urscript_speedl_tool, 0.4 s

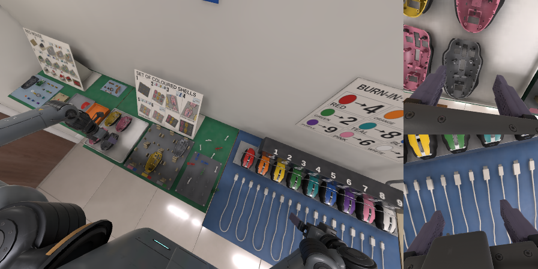R 423 647 -107, 14 94 31, 91 0 -42, 94. L -547 730 298, 0 100 0, 92 0 -38, 77. Base. Head 25 66. Camera 794, 0 91 41, 100 0 0

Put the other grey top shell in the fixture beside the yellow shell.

speedl(in_tool([0.000, 0.000, 0.000, 0.00, 0.00, 0.00]), a=5) # right
rq_move(0) # right
speedl(in_tool([-0.011, -0.040, 0.006, 0.00, 0.00, 0.00]), a=5) # left
rq_move(45) # left
set_base([0.000, 0.000, 0.000])
set_head([0.00, 0.00])
